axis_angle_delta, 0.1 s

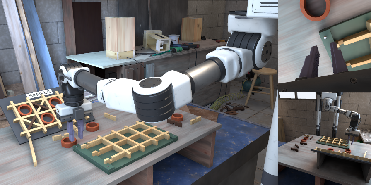R 730 220 64, 0 0 -100, -41 -91 0, 22. Base. Camera 91 888 515, 48 -82 -31, -86 -51 1

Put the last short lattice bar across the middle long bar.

position: 5.0 2.7 0.1; rotation: 0.09 -0.11 -0.99 3.5
base: 0.0 0.0 0.0
